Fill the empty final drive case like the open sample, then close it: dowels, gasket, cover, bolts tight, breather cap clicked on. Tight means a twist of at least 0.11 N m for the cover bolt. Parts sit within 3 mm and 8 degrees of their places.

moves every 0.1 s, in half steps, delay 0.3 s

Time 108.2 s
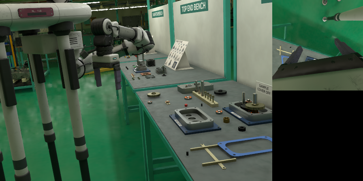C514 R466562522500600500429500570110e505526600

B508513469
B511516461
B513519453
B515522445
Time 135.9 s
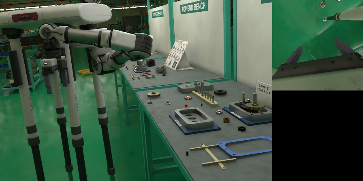C514 R412562532501600500525500597110e500526537

hold
hold
hold
hold
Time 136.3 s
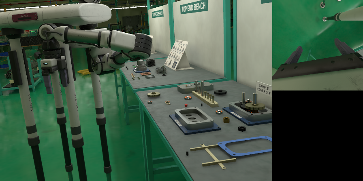C514 R413562532500600500525500597110e500526537

hold
B499498500
B497492500
B495484500
B493480500
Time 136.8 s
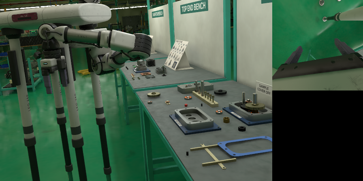C514 R413562531500600500525500597110e500526537

B494483500
hold
hold
hold
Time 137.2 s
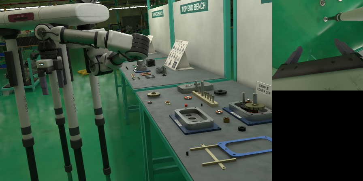C514 R410562526500600500525500597110e497526532

hold
hold
hold
hold
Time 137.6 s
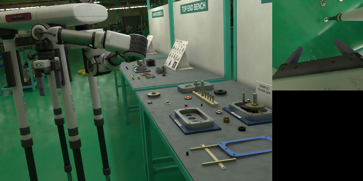C514 R409562525500600500525500597110e496526530

B501503500
B503511500
B505519500
B505521500
